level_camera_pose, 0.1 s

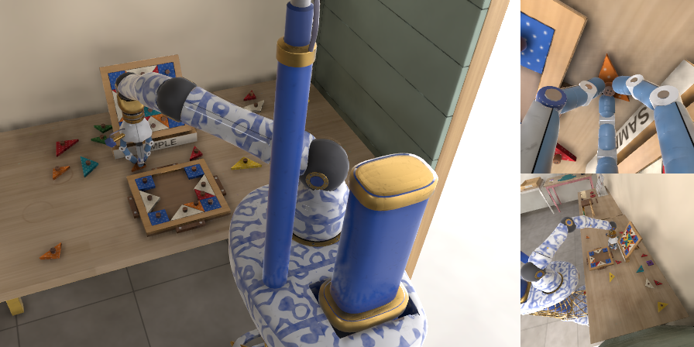R -310 1080 1252, 1 100 -2, -36 2 93, 11, tips 0 -12 147, 13 8 147, -12 6 148. Base. Camera 1107, 3 67 74, 100 -4 0
R423770563501600498464502593011t500500500i500500500m500500500 B500500500

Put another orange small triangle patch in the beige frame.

R422767563501600498464502593000t500506496i492494494m509495494
